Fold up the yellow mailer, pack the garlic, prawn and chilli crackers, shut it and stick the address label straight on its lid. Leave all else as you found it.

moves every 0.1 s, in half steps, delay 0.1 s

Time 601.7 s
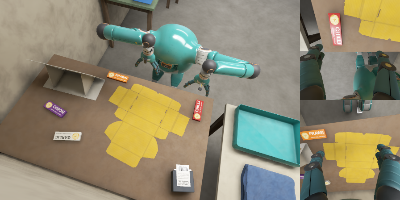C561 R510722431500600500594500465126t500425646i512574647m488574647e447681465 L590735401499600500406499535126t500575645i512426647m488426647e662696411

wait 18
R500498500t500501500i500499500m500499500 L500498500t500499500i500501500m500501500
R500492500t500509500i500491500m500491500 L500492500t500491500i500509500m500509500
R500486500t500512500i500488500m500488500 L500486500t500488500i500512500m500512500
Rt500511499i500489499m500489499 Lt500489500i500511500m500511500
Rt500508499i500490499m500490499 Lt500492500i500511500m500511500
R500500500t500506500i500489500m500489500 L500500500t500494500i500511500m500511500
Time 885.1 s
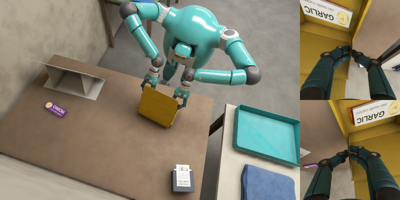C561 R509739395474589462575494434000t500492644i512505646m488506646e483647464 L557740370483589458596506473000t500508645i512495646m488494646e639670382

hold
R503508505494502501500 L502510504495496503500
R507514510488504503500 L505516511490494507500e500502500
R511522519482506509500 L509524518483494511500
R511528523477506511500 L510528522478494515500
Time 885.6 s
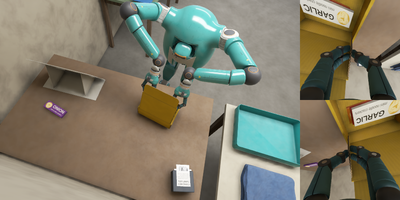C561 R510740396471585457574492433000t500492644i512505646m488506646e484647463 L557741372481585452597508475000t500508645i512495646m488494646e639670382

R512534525473504513500 L513534523476498514500
R511536523473500513500 L514536520473500513500
R509538522474498515500e519540462 L513538518471502514500
R508536521477496516500 L512538516472504511500
R505532515480496514500 L510532511478504509500
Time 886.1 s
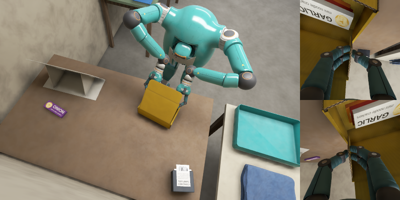C561 R513748402460566437576485436000t500492644i512505646m488506646e488653456 L560748377470566431595515472000t500508645i512495647m488494646e637679381

R503522510486498509500 L507524505485504505500
R501514506494498505500 L504516503492502502500
Li500523487m500522489
hold
R497504499
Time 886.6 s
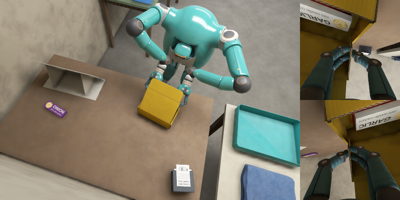C561 R514751404457557430578484440000t500492644i512505646m488506646e491661450 L561751379465557425594516469000t500508645i512495647m488494646e635687380

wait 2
R498510501498500501500 L502510499497502499500
R498514505495500504500 L504514503494502501500e494510501
R499522507492498511500 L506522504487504502500e489520501
R500528509489496514500 L506528504481506502500
R498532510487494515500 L509532505480506501500
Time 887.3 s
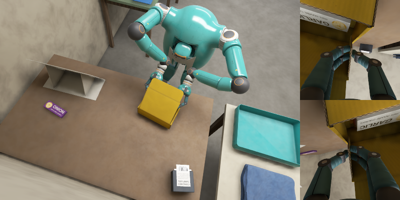C561 R514753405455550426580486442000t500492644i512505646m488506646e493665448 L562754380462550422593515465000t500508645i512495647m488494646e634689381

R498530510485494516500 L508530503479506502500
R497530508485494516500 L508530503479506502500
R497530508488494517500e529550482 L507528501479504499500
R496522506491496513500e524538486 L504522500484504499500
R497518504495498509500 L504516500489504501500
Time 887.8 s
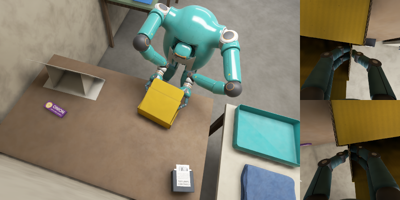C561 R514759407453532417585491448000t500492644i512505646m488506646e500679441 L564760381457532415590509458000t500508645i512495647m488494646e630700382

R499512503 L503512501
L500504500
R498500501504500498500 L499498498505500496500
R497496499507500497500 L501494497508500494500
R495488498515500495500 L500488496511500490500
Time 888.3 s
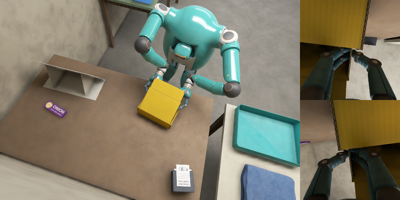C561 R514760407453530417586492449000t500492644i512505646m488506646e502682440 L564761381456531415590507456000t500508645i512495647m488494646e630702382

R494484496521498492500 L497482495514500489500e511454495
R493480495521498492500 L498478492518502487500e513446496
R493480495519498493500 L497480493519502489500e518450496
R496488495517500494500 L497486495514500491500i500524486m500521490
R496490497512500497500 L498488496508500494500
